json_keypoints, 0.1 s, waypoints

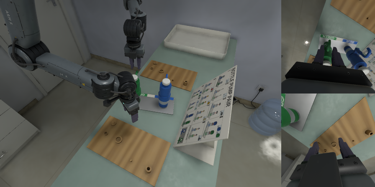R 240 -211 147, 0 0 -100, 86 -51 -1, 68. L 141 30 228, 0 0 -100, 96 28 0, 27. Base. Camera 473 -507 724, -33 56 -76, 89 46 -4
{"right": {"points": [240.1, -211.1, 267.3, 201.8, -188.2, 147.6, 277.5, -232.9, 147.1]}, "left": {"points": [140.6, 30.8, 348.0, 163.4, 36.9, 228.1, 118.3, 23.6, 228.0]}, "base": [0.0, 0.0, 0.000]}

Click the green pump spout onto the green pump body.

{"right": {"points": [239.4, -233.3, 267.3, 200.2, -209.1, 147.2, 279.9, -256.7, 147.5]}, "left": {"points": [113.1, 60.9, 348.0, 153.2, 73.2, 228.2, 73.8, 49.0, 227.9]}, "base": [-0.3, 0.0, 0.000]}
